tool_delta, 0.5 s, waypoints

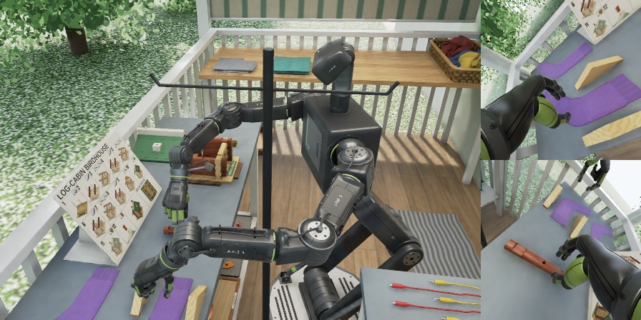R -220 876 1032, 1 100 0, -16 0 -99, 36, tips 15 21 124, 24 72 125, 6 72 125, -10 40 66, -22 39 59. L -236 807 672, 0 100 -6, 99 -1 -17, 36, tips 15 -22 125, 23 -72 125, 6 -73 126, -10 -40 66, -22 -39 59. Base. Camera 942, -1 53 85, 100 3 0

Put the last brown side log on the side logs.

R490500536499500499501t500500500i500500500m500500500r500500500l500500500 L500500500500500500500t500500500r500500500l500500500 B500500500
